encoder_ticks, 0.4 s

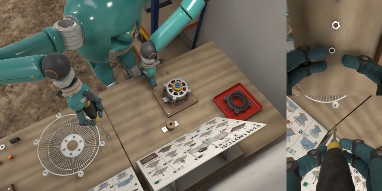R joints 124 112 -69 121 105 -90 -84, 439 -371 261, 35 0 -94, -52 83 -19, 15, tips 0 -17 145, 12 15 146, -12 16 146. L joints 140 31 -109 117 -77 53 92, 344 -32 15, -1 -1 -100, 97 -23 0, 20, tips 0 19 130, 12 -18 131, -12 -17 131. Torso joints 386. Base. Camera 762 -419 930, -36 30 -88, 68 73 -3
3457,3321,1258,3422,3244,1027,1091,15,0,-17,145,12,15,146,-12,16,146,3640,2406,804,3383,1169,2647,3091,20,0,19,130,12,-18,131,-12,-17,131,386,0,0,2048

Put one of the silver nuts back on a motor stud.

3458,3321,1258,3422,3245,1026,1091,0,0,2,136,12,-1,139,-12,1,140,3633,2394,786,3389,1143,2626,3171,20,0,19,130,12,-17,131,-12,-18,131,386,0,0,2048
